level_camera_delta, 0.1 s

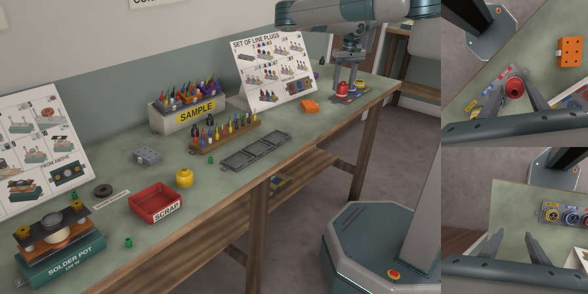R 709 512 1758, 0 100 0, -70 0 -72, 60. L 535 592 1493, 0 100 0, -98 0 -18, 60. Base. Camera 651, 0 52 86, 100 0 0

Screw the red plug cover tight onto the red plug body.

R500500500 L500500500500422501500 B500500500
